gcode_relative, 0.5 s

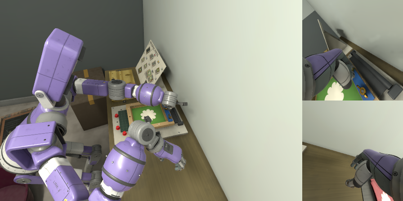R 551 -325 193, 0 0 -100, 91 -41 0, 46, tips 15 17 125, 21 77 126, 4 77 126, -13 77 122. L 672 42 73, 0 2 -100, -24 -97 -2, 0, tips 21 -44 80, 15 -68 129, 6 -44 74, -10 -40 66. Base. Camera 412 -585 822, 16 69 -71, 97 -23 0

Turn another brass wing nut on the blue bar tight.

T1 G91 G1 X0.0 Y0.0 Z0.0 A0.0 B0.0 C0.0 S45.8
T2 G91 G1 X-1.3 Y-2.4 Z-0.3
